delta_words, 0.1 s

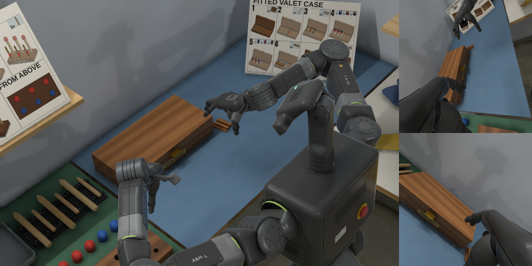R 9 1301 1405, -16 98 13, -77 -21 60, 96, tips 15 -12 123, 24 105 124, 6 107 125, -10 40 66, -22 39 60. L -182 1274 1092, 0 100 0, -19 0 -98, 96, tips 15 12 123, 24 -106 124, 6 -106 125, -10 -40 66, -21 -40 59. Base. Camera 1496, -3 69 72, 100 5 0

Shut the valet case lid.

done
